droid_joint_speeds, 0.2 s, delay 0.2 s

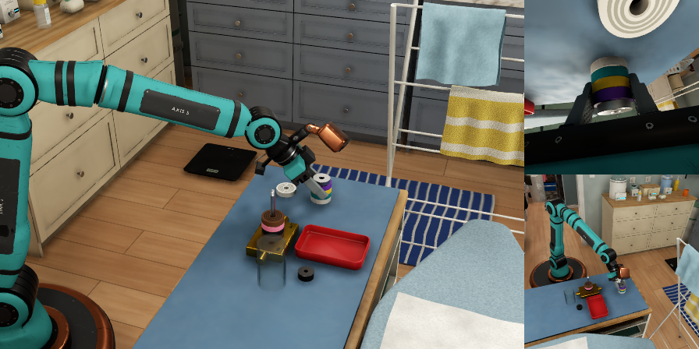R joints -9 8 103 -8 29 11, 855 114 44, 64 4 -77, -6 100 0, 46. Camera 759 -1250 937, -3 85 -53, 100 3 -1

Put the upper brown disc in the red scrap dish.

[0.00, -0.02, 0.00, 0.01, 0.02, -0.01, 0.40]
